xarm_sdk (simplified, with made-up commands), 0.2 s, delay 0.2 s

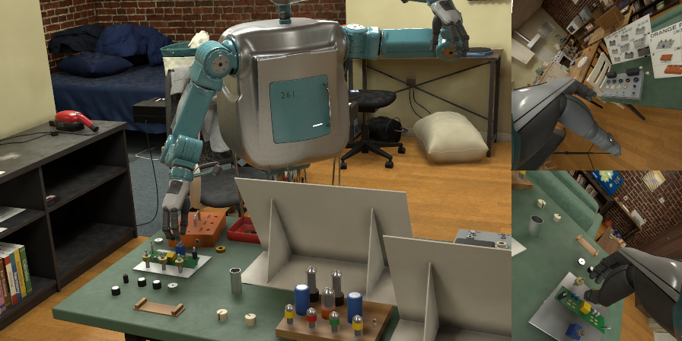R 370 -493 105, 0 -1 -100, 67 -75 0, 24, tips 15 27 125, 24 66 126, 7 66 125. L 415 315 492, 0 0 -100, -100 0 0, 96, tips 15 12 123, 21 -106 124, 4 -106 125. Base. Camera 1996 -953 807, -88 37 -31, 41 91 -6
right.set_servo_cartesian([370.1, -493.0, 104.9, 179.8, 0.4, 41.8])
right.set_gripper_position(213)
right.move_thumb(14.7, 27.1, 124.8)
right.move_index(23.9, 66.2, 125.8)
right.move_middle(6.7, 66.1, 125.5)
left.set_servo_cartesian([414.9, 315.4, 491.6, 180.0, 0.0, -90.0])
left.set_gripper_position(850)
left.move_thumb(15.2, 12.0, 123.1)
left.move_index(21.2, -105.7, 124.2)
left.move_middle(4.1, -106.2, 125.3)
base.move(0.0, 0.0, 0.0)

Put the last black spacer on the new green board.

right.set_servo_cartesian([361.5, -595.2, 106.1, 179.9, 0.4, 42.3])
right.set_gripper_position(204)
right.move_thumb(14.9, 27.5, 124.8)
right.move_index(23.9, 66.3, 125.8)
right.move_middle(6.7, 66.7, 125.4)
left.set_servo_cartesian([414.9, 315.3, 491.7, 180.0, 0.0, -90.0])
base.move(0.1, 0.0, 0.0)
